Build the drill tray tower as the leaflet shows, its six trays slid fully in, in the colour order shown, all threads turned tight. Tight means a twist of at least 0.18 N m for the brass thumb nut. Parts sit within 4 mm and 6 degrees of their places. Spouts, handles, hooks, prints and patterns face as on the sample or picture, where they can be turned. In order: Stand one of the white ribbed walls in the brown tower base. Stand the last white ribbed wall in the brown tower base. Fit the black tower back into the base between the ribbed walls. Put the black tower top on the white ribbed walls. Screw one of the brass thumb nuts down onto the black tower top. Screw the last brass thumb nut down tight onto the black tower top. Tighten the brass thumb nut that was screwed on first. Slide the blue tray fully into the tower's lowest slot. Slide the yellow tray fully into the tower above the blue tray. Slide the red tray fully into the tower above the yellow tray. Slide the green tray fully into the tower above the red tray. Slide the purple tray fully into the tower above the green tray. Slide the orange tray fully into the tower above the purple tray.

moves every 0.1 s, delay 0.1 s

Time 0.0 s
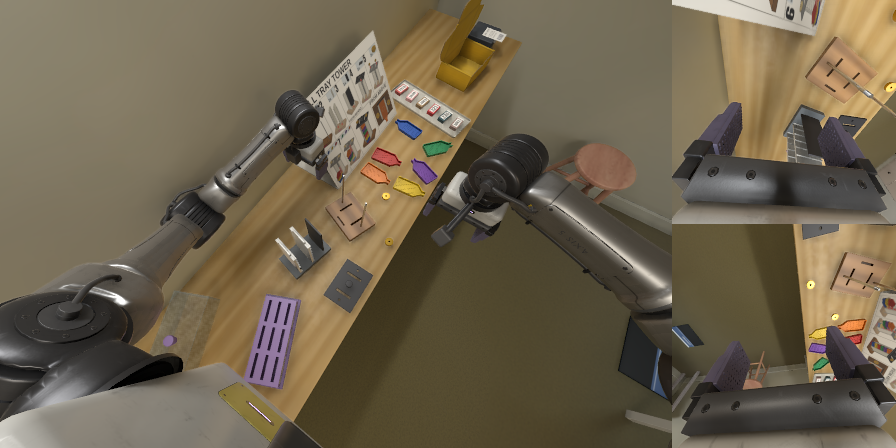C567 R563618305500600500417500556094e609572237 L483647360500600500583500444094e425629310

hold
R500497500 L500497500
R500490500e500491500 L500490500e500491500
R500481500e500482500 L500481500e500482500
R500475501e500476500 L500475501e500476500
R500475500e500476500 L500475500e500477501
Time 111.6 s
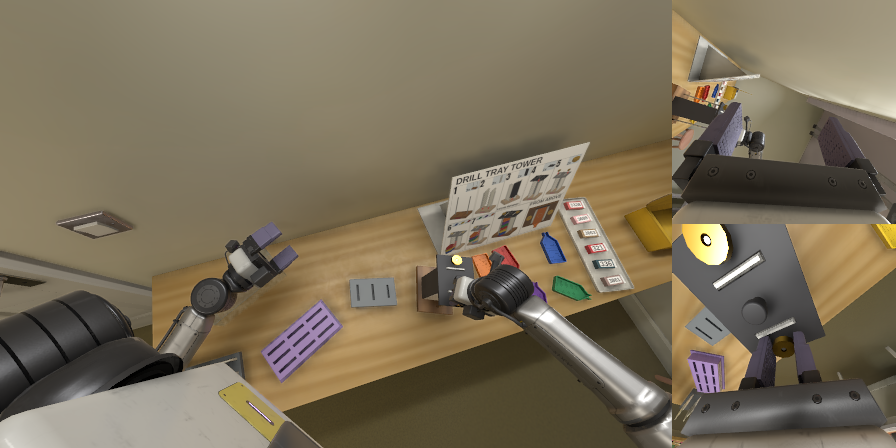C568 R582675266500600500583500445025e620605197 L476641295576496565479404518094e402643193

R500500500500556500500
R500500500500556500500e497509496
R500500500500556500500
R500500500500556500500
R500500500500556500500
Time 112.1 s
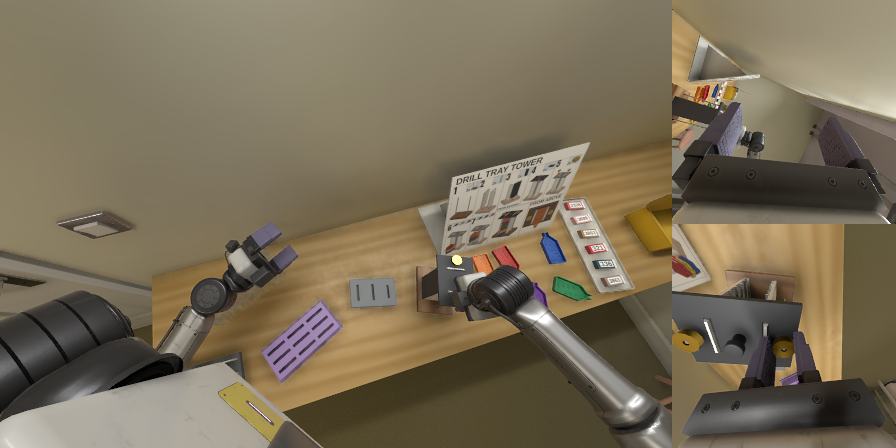C568 R582675266500600500498500400025e618611194 L476641295576496565479404518094e402643193

R500500500500556500500
R500500500500552500510e495509497
R500500500500533500500
R500500500500513500500
hold
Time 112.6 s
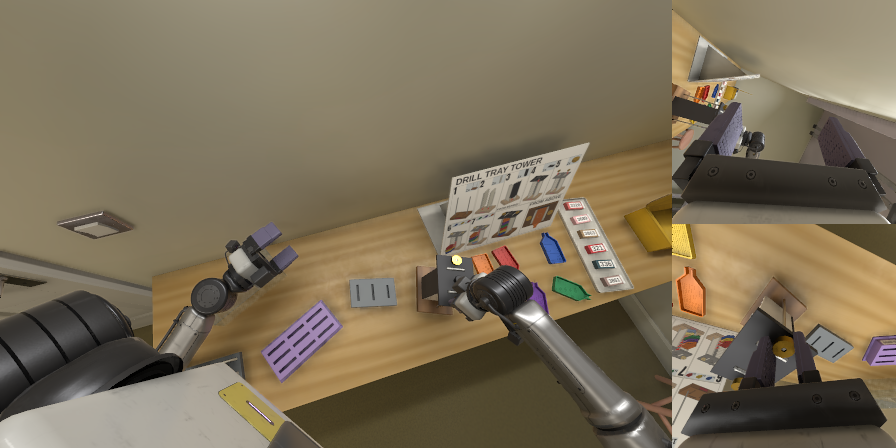C568 R582676266500600500427500431032e616616193 L476642295576496565479404518094e402643192

R500500500500496500500
R500500500500478500500
R500499500500458500500
R500499500500448500500
R500499500500446500500
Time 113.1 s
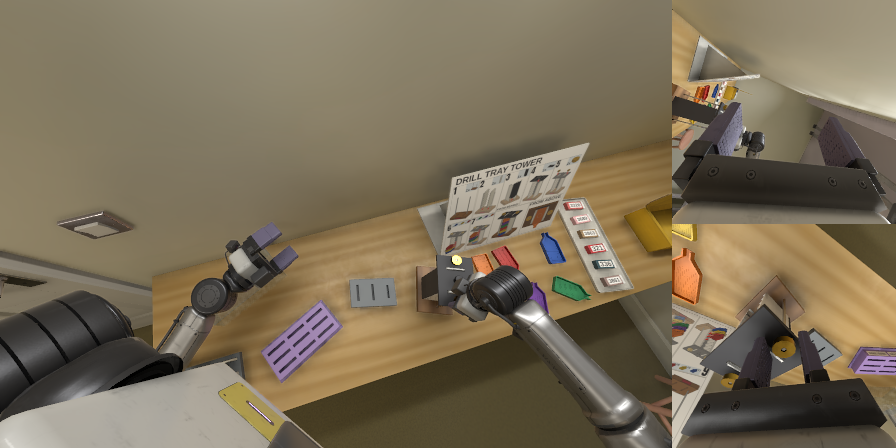C568 R582676266500600500459500409035e617613194 L476642295576496565479404518094e402643192

R500500500500445500500e505486507
R500500500500445500500
R501500500500445500500
R500500500500445500500
R500500500500446500500
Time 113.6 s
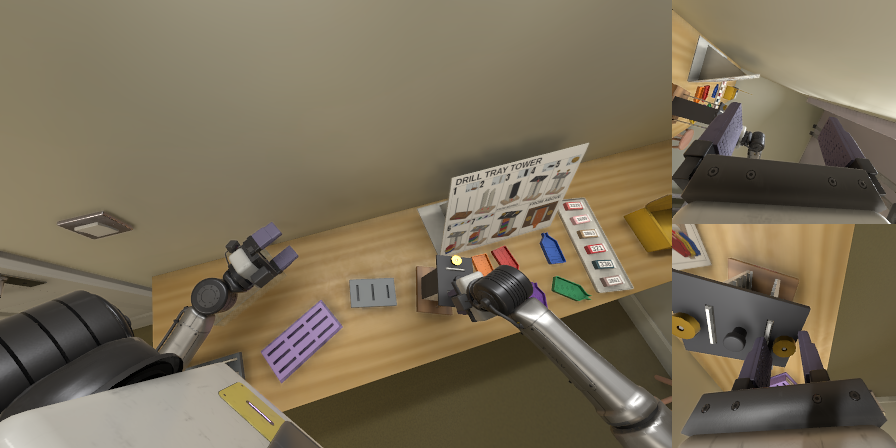C568 R582676266500600500553500415035e620607197 L476642295576496565479404518094e402643192

R500499500500446500500e504487507
R500500500500445500500
R500499500500448500500
R500500500500467500500
R500500500
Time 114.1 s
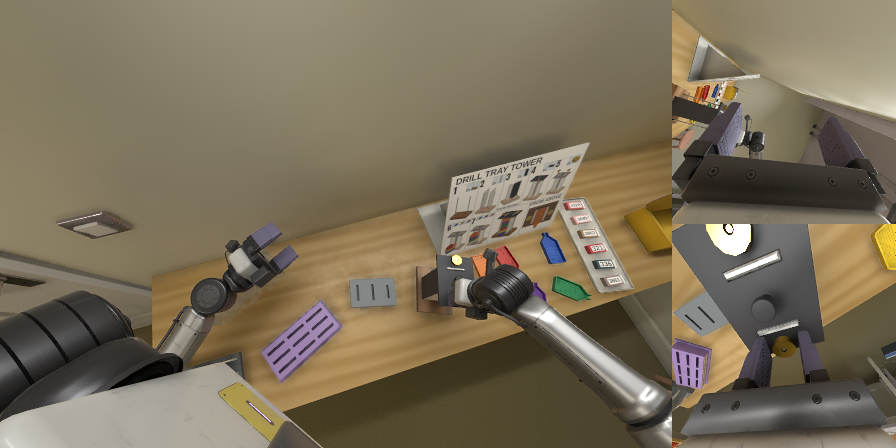C568 R582675266500600500600500492035e621601199 L476641295576496565479404518094e402643193

R500500500500498500500
R500500500500500500497
hold
R500501500
hold
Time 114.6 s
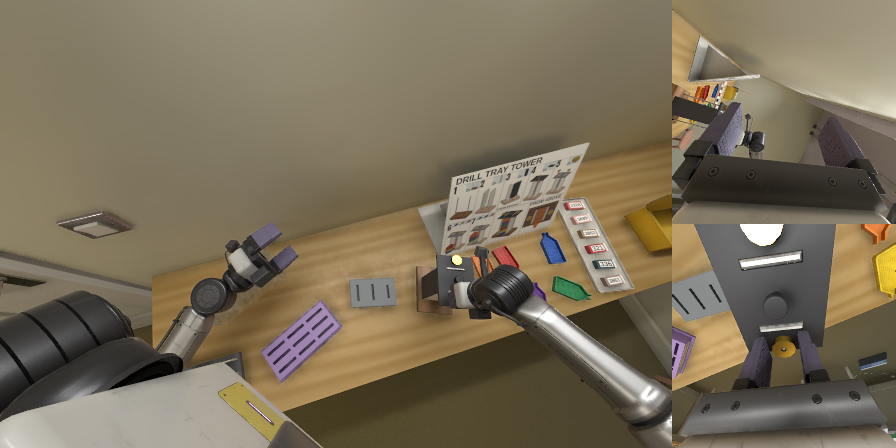C568 R582675266500600500600500497034e621601199 L476641295576496565479404518094e402643193

hold
R500500500500500500497
hold
R500500500500500500497
hold
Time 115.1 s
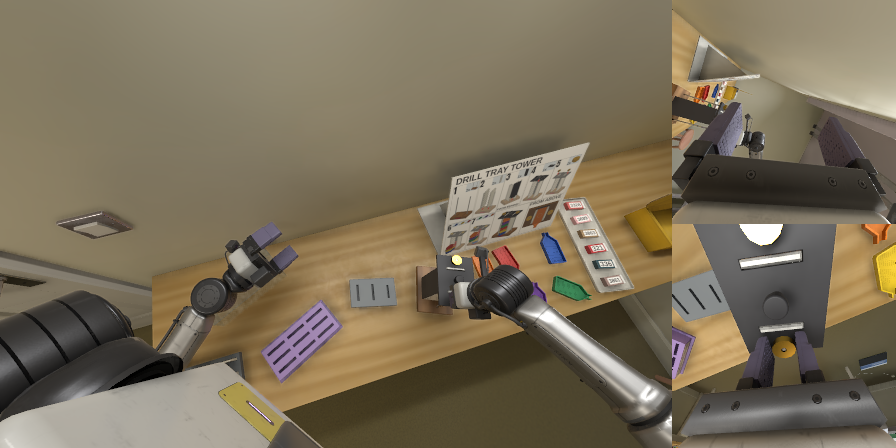C568 R582675266500600500600500497026e621602199 L476641295576496565479404518094e402643193

R500500500500500500497
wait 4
R500500500500517500500
R500500500500534500500
R500500500500543500500e498506497
R500500500500540500500
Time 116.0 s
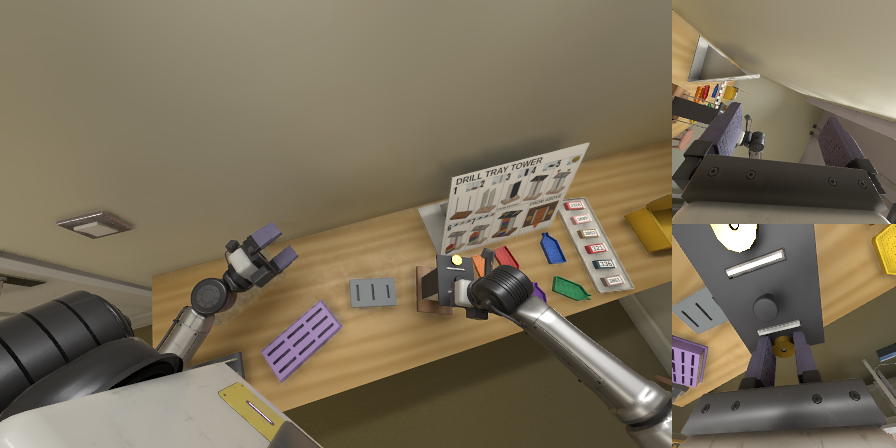C568 R582675266500600500594500466025e620604198 L476641295576496565479404518094e402643193

R500500500500526500500
hold
hold
hold
R500501500500505500490
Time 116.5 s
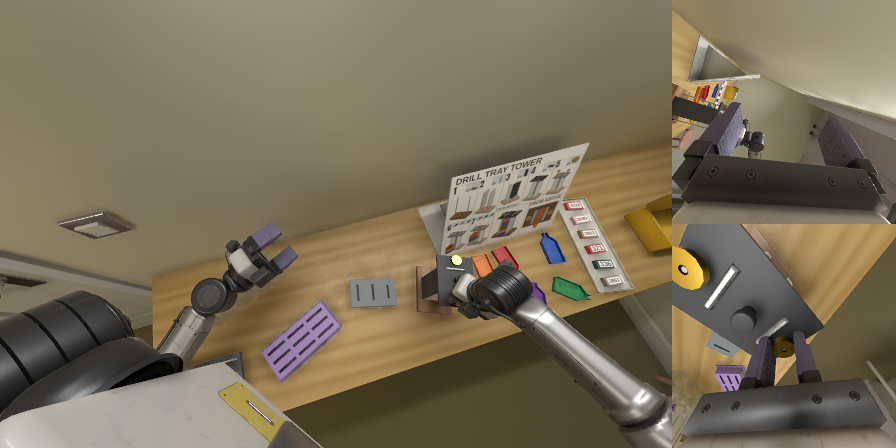C568 R582676266500600500580500440025e620605198 L476642295576496565479404518094e402643192

R500502500500511500490
R500504500500518500490
R500506500500524500500
R500507500500532500500
R500507500500535500500
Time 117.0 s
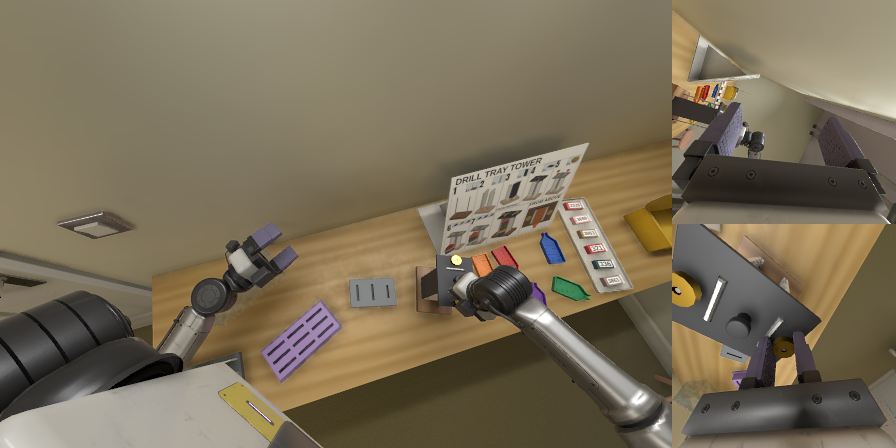C568 R582676266500600500560500420025e619608196 L476642295576496565479404518094e402643193

R500507500500524500500
R500507500500511500500
hold
R500507500500502500500
hold
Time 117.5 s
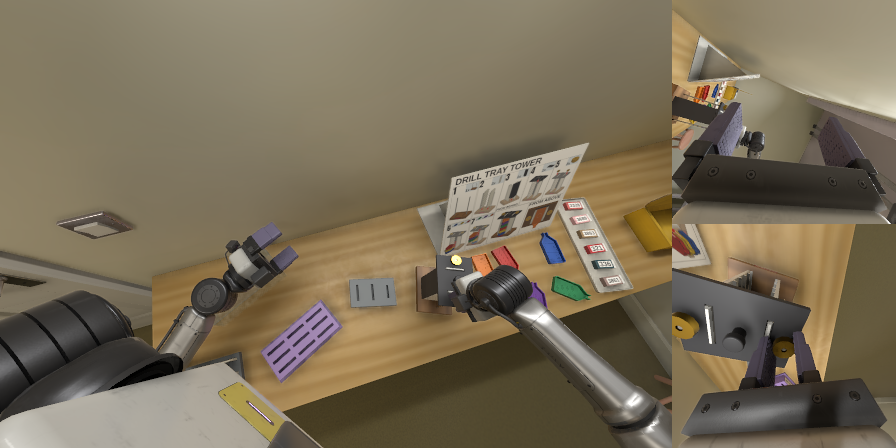C568 R582676266500600500536500407025e619609196 L476642295576496565479404518094e402643192

hold
R500507500500513500500
R500507500500522500500e498505500
R500507500500519500500
hold
hold
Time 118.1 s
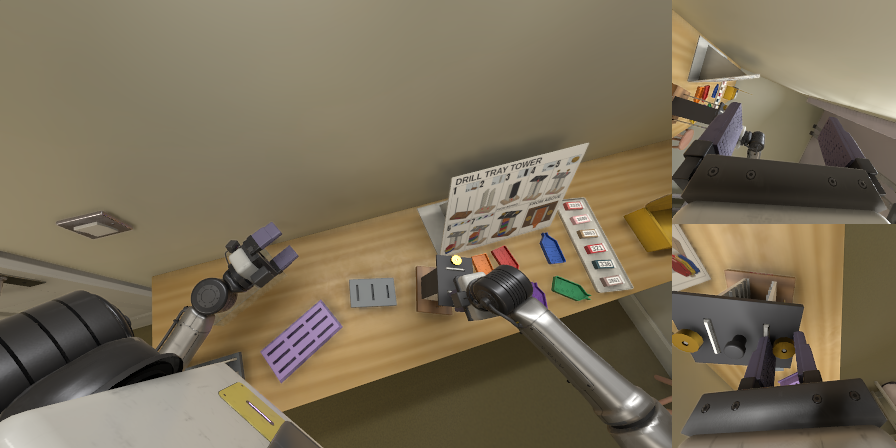C568 R582676266500600500517500401026e619610196 L476641295576496565479404518094e402643193

R499506500
hold
R499503500
R499500500500501500512
hold
hold
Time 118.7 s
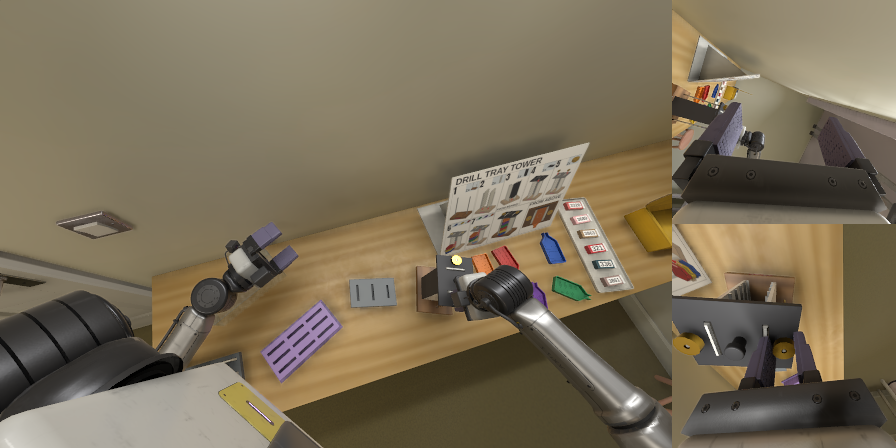C568 R582676266500600500515500401025e619610195 L476641295576496565479404518094e402643193

hold
hold
hold
R500498500500500500508
R500490501500497500500
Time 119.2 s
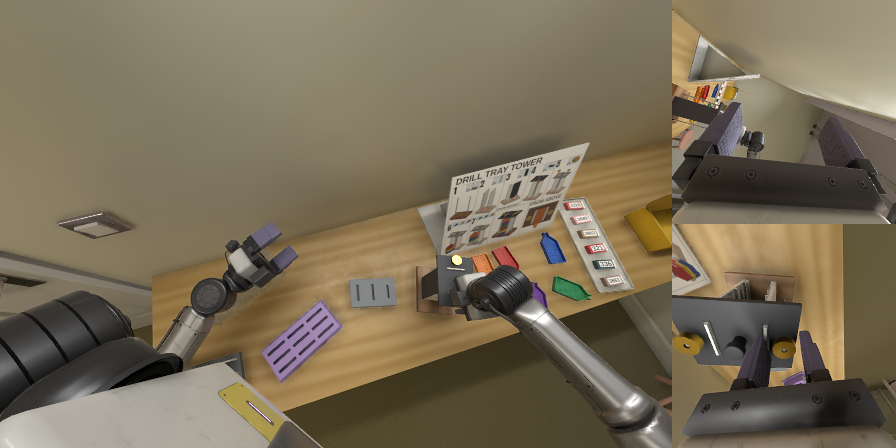C568 R582676266500600500515500401042e619610195 L476641295576496565479404518094e402643193

R501482502500493500500
R501485504500480500500
R501493507500468500500
R500499508500461500500
R501499509500459500500
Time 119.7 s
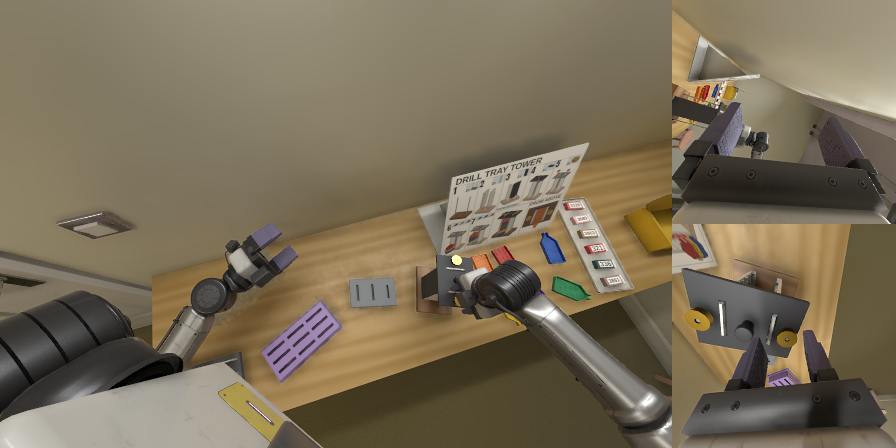C568 R582670268500600500547500412045e620605198 L476641295576496565479404518094e402643193

R501500508500459500500e501490511
R501500509500459500500
R501500509500459500500
R500499508500459500500
R501499508500459500500
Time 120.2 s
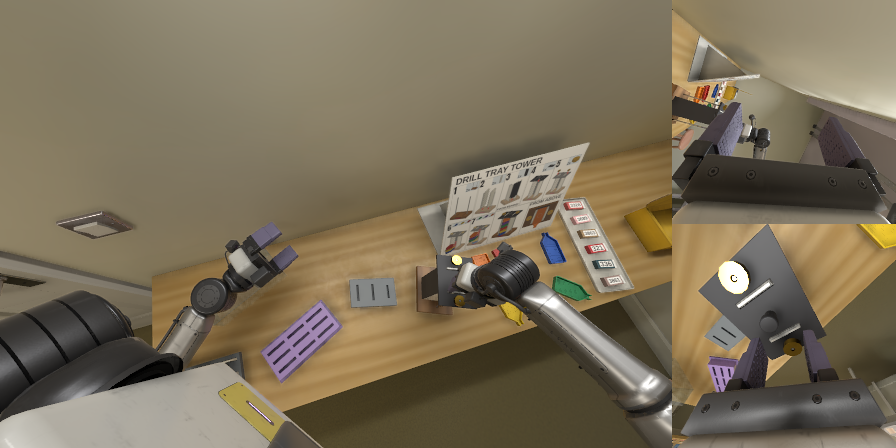C568 R583670272500600500594500466045e620601203 L476641295575496565479404518094e402643193

R501500508500459500500
R501500509500459500500
R501500509500459500500e499490511
R500500509500459500500
R501499508500459500500
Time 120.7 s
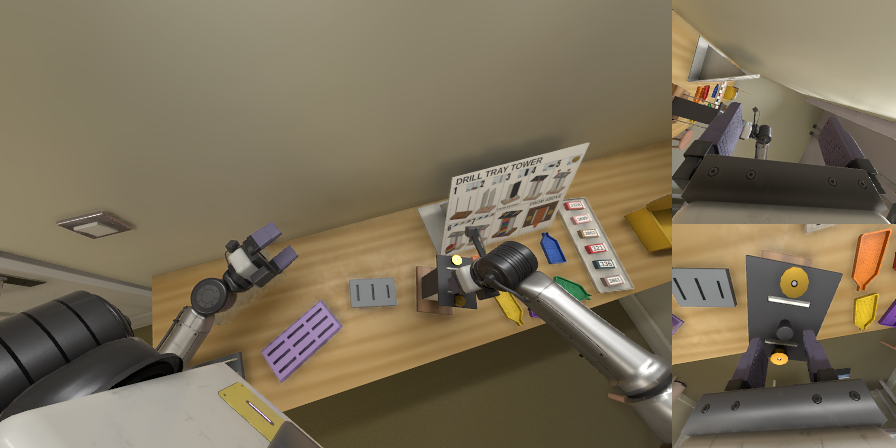C568 R583670277500600500592500539045e619597209 L476641295576496565479404518094e402643193

R501500508500459500500
R501499508500459500500
R500500509500459500500
R501500509500459500500
R501500508500459500500
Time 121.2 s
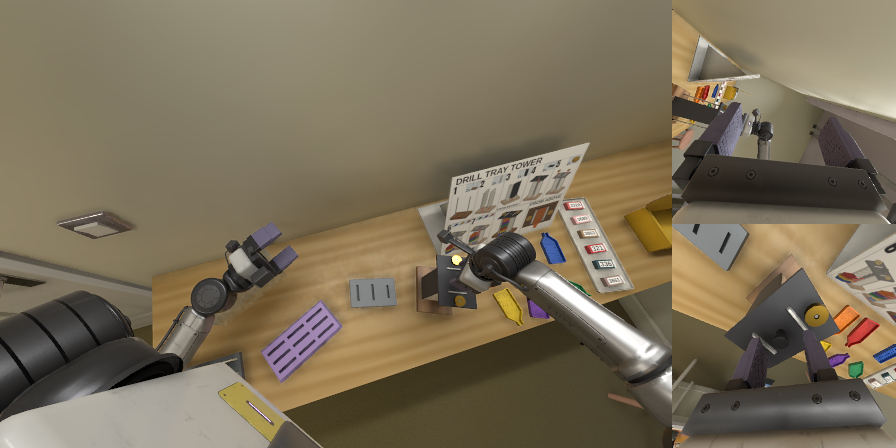C568 R584670281500600500542500591045e618595213 L476641295575496565479404518094e402643192

R501499508500459500500
R500500508500459500500
R501500509500459500500
R501499509500459500500
R501499509500459500500e497491510
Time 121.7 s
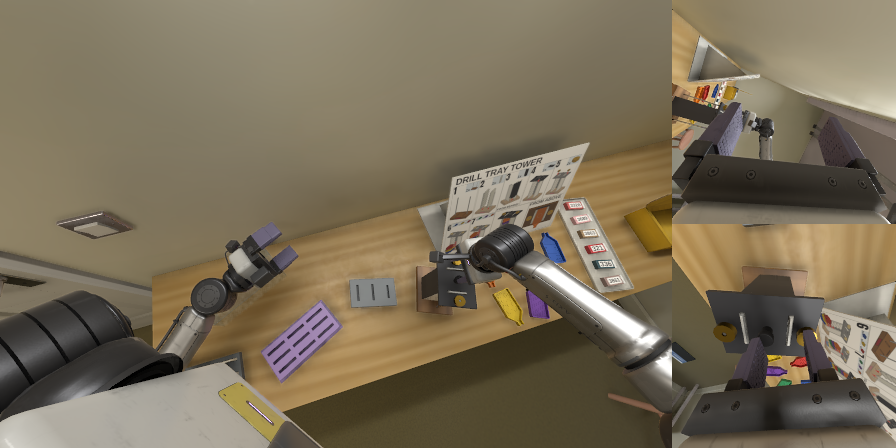C568 R584670286500600500471500596045e616592218 L476641295575496565479404518094e402643192

R501500508500459500500e497492509
R501500508500459500500
R501500508500459500500
R500499509500460500500
R501499508500464500500
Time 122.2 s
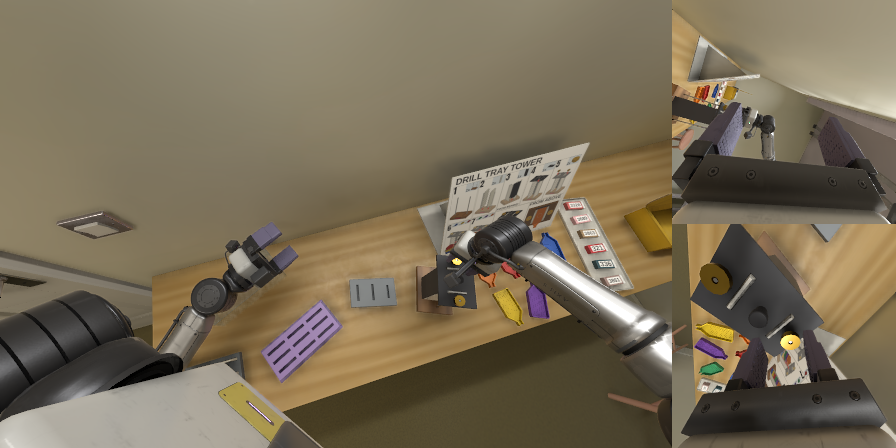C568 R584670290500600500414500551045e614590222 L476641295576496565479404518094e402643193

R501500506500469500500
R500500503500481500500
R500500501
hold
hold
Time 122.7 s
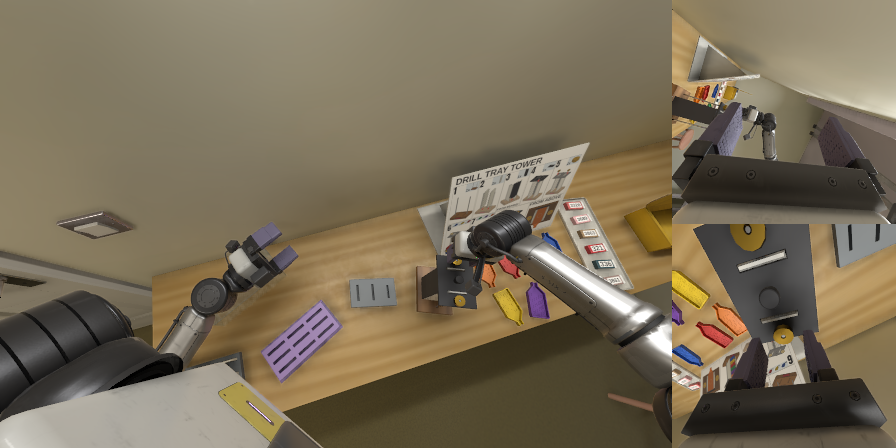C568 R585669292500600500401500517045e614589224 L476641295576496565479404518094e402643193

R500506500
R501512500
R500515499
R500513500500500500497
R500509500
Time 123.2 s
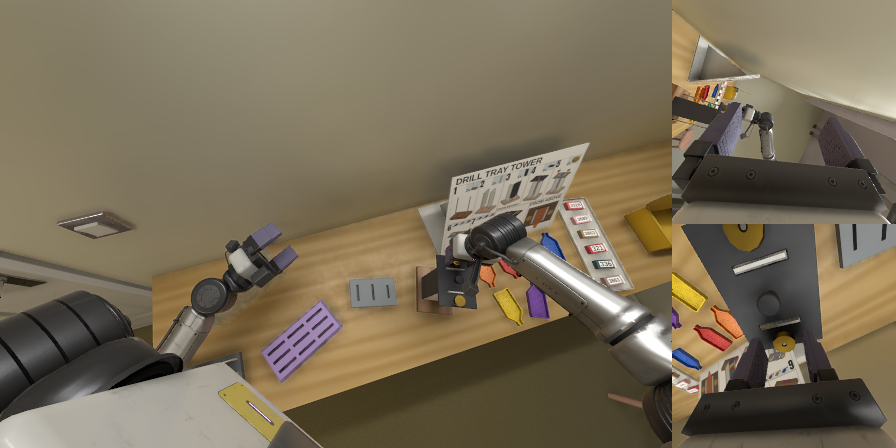C568 R585675292500600500402500517045e613592224 L476641295576496565479404518094e402643193

R500504500
R500501500
R500500500500500500497
hold
R500500500500500500497
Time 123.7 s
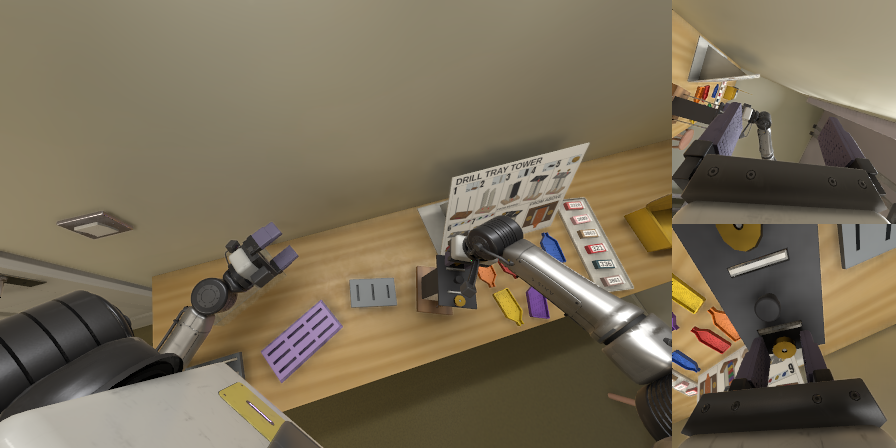C568 R585676292500600500401500517039e612593224 L476641295576496565479404518094e402643192

hold
R500500500500500500497
hold
R500500500500500500497
hold
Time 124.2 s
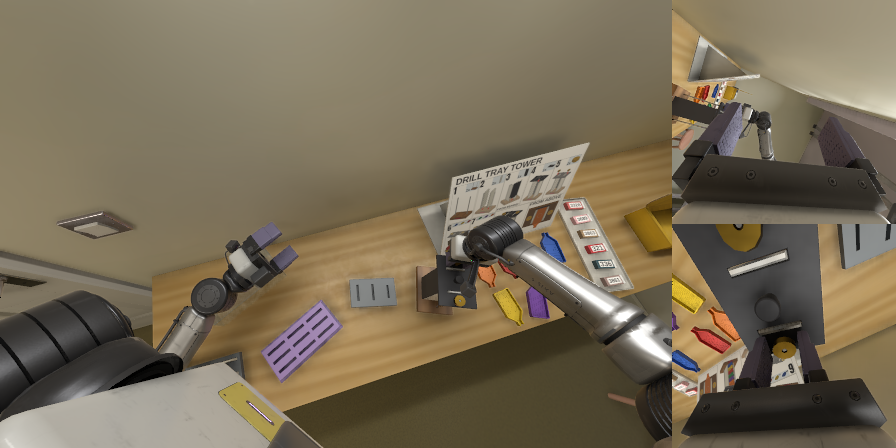C568 R585676292500600500401500517030e612593224 L476641295576496565479404518094e402643193

R500500500500500500497
hold
R500500500500500500497
hold
hold
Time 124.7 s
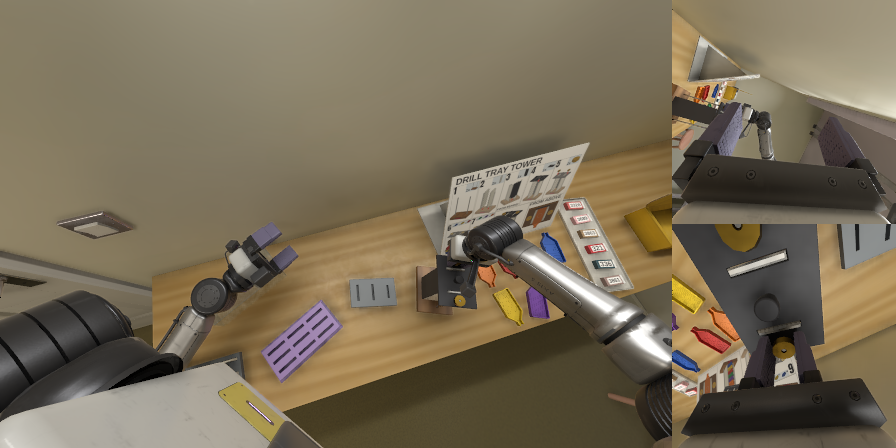C568 R585676292500600500401500517026e612593224 L476641295576496565479404518094e402643193

R501500500500523500500
R501500500500546500500
R501500500500557500500
R501500500500558500500
R501500500500558500500
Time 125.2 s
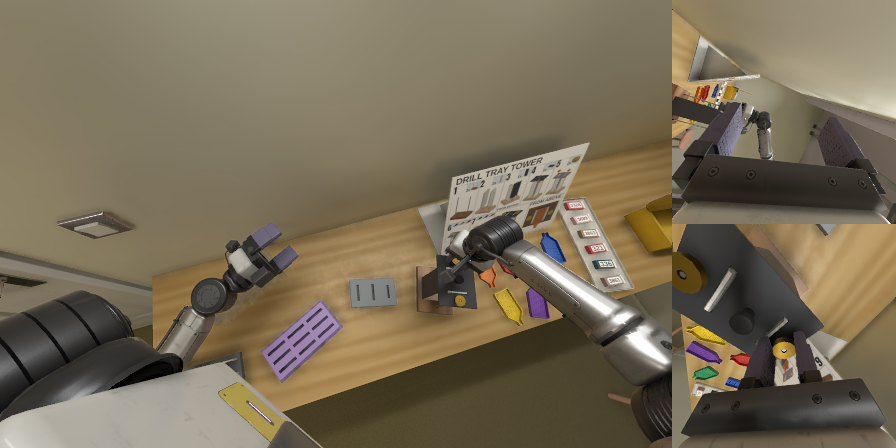C568 R585676292500600500437500578026e612596223 L476641295576496565479404518094e402643193

R501500500500558500500e500503499
R500500500500558500500
R500500500500558500500
R500500500500558500500
R500500500500554500497
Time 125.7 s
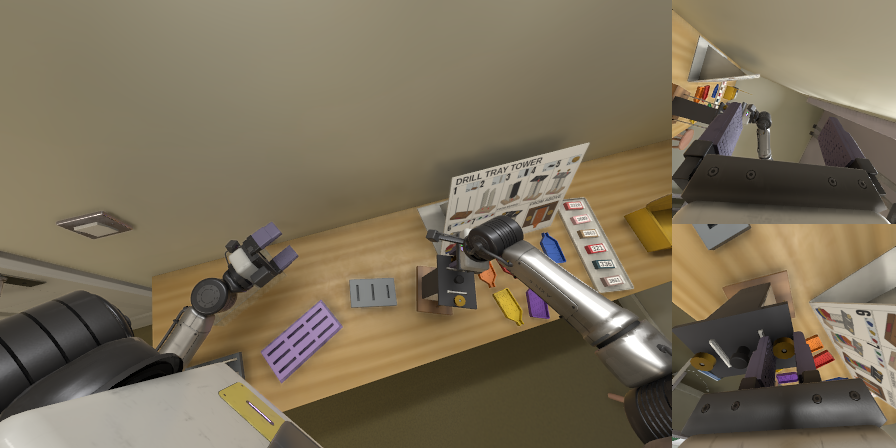C568 R585676292500600500535500594026e612598222 L476641295576496565479404518094e402643192

R500500499500535500500
R500500499500514500500
hold
R500500499499500500508
hold
hold
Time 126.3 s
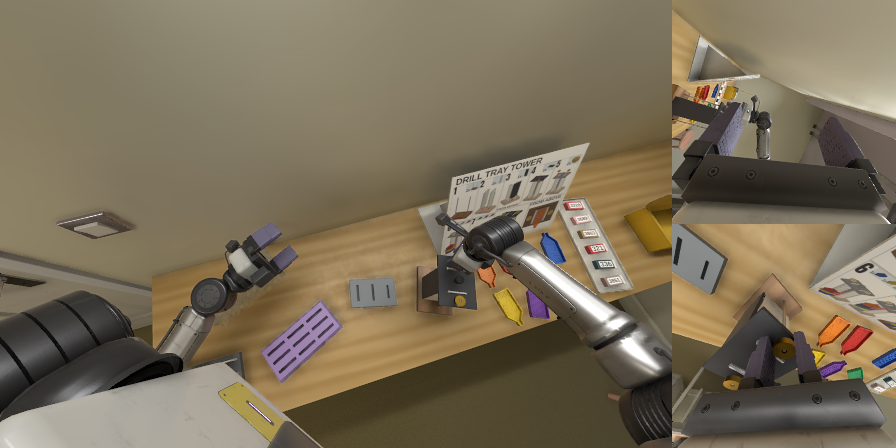C568 R585676292500600500562500578026e612599221 L476641295576496565479404518094e402643192

R500501499500504500490
R500502499500510500500
R500505499500518500500
R499506499500524500500
R499506499500531500500
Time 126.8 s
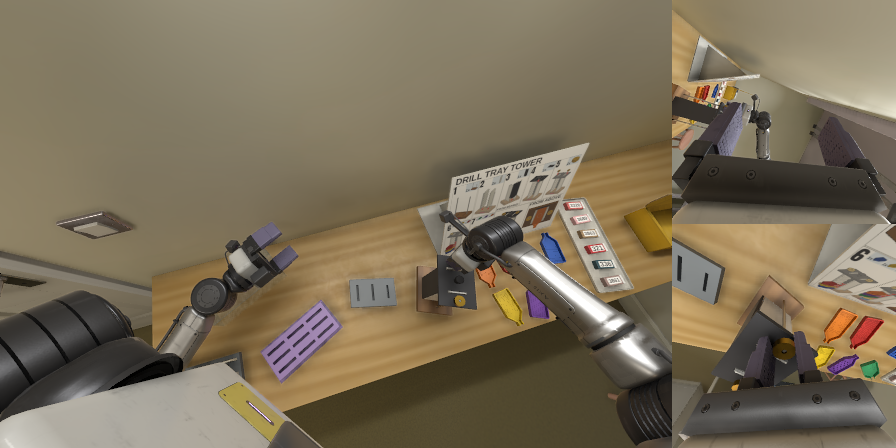C568 R585676292500600500578500562026e612601221 L476641295576496565479404518094e402643193

R499505499500534500500
R499505499500524500500
hold
hold
hold
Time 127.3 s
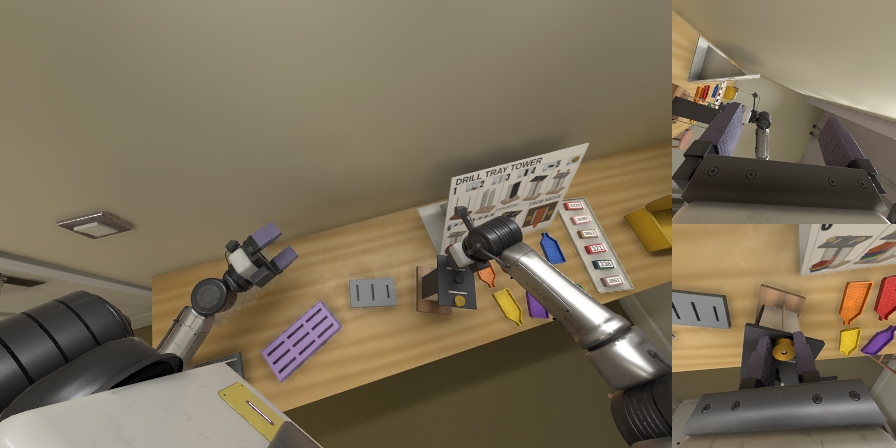C568 R585676293500600501594499534025e612602220 L476641295576496565479404518094e402643192

R499506498499520501500
R499507498499536501500
R499507498500529500500
hold
R498507499500502500490
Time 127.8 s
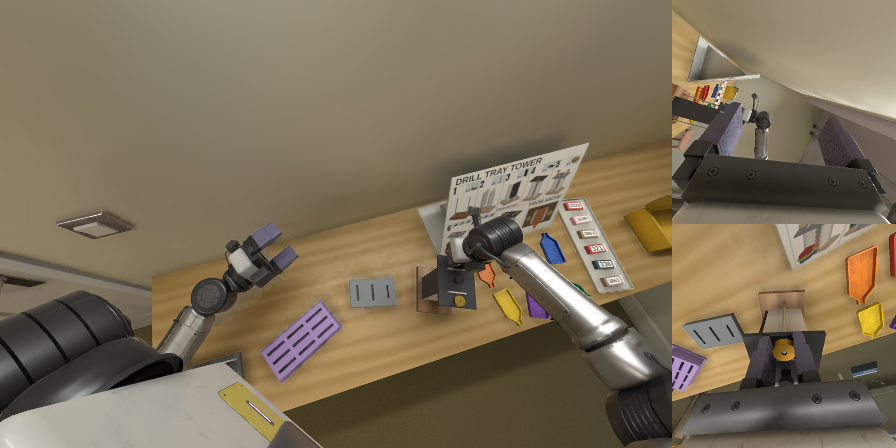C568 R585676292500600500600500500024e611604219 L476641295576496565479404518094e402643192

hold
hold
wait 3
R498507498500520500500e499503500
R498507498500536500500
R498507498500529500500
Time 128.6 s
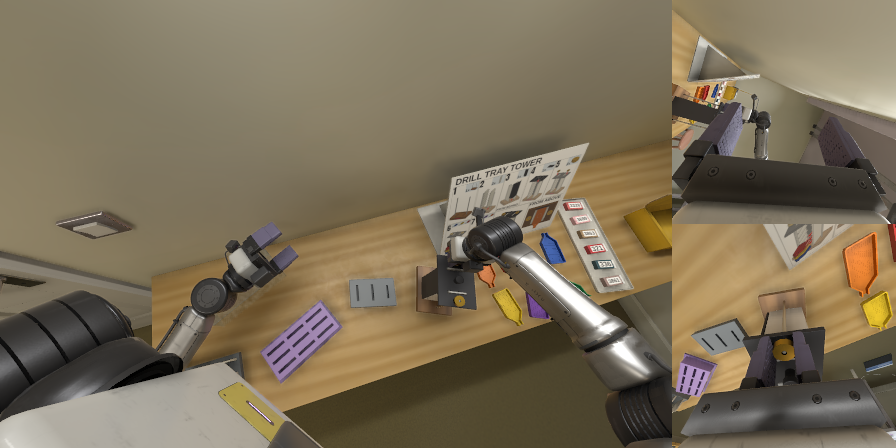C568 R585676292500600500597500475024e611604219 L476641295576496565479404518094e402643193

hold
hold
hold
R498507499500512500500
R498507499500522500500
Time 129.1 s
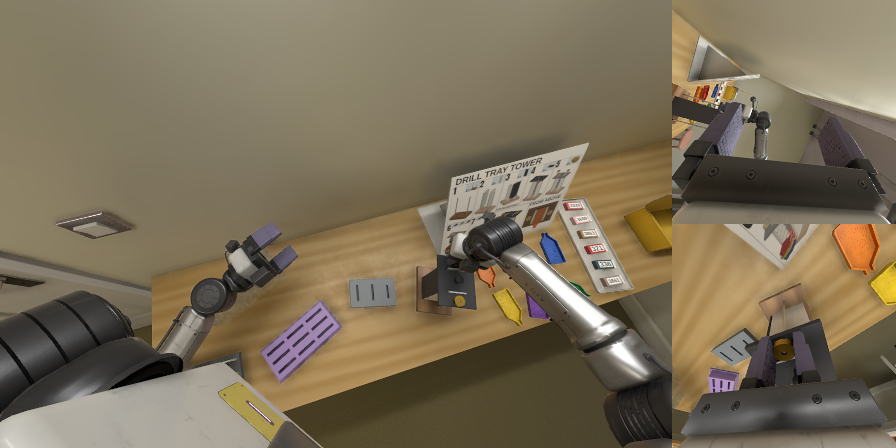C568 R585676292500600500592500461024e611605219 L476641295576496565479404518094e402643193

R498507499500518500500
hold
hold
R498504499
R498501499500501500514
R498500499
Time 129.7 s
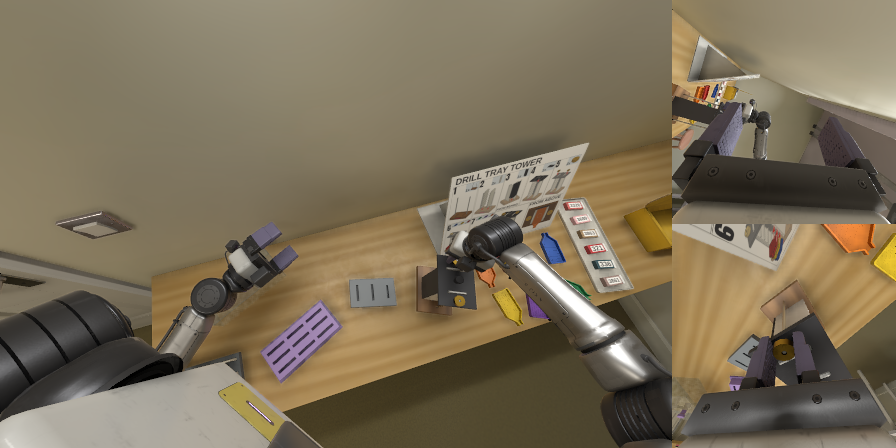C568 R585676292500600500585500447024e611605219 L476641295576496565479404518094e402643193

hold
hold
hold
R499500500
R499498500
